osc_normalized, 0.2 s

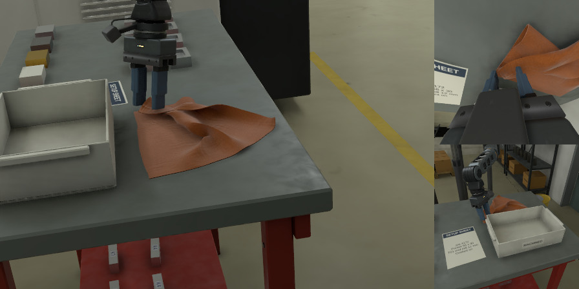R 640 -700 886, 23 2 -97, 2 100 3, 40. Camera 1514 144 1345, -71 -56 -42, -58 81 -8

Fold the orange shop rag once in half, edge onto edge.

[-0.001, -0.001, 0.011, 0.000, 0.000, 0.000, 0.09]
